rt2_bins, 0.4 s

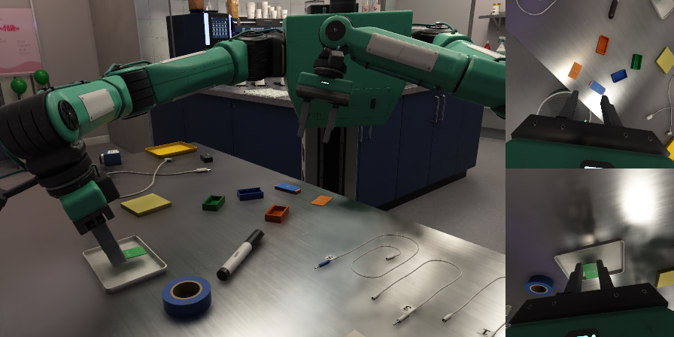R 704 -456 31, -17 25 -95, -84 -55 0, 27. L 398 -122 128, 23 -25 -94, -27 -94 19, 43. Camera 1216 -230 318, -95 -3 -30, -2 100 -4

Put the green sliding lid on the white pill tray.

0 128 127 118 128 128 128 255 128 128 128 128 128 128 154
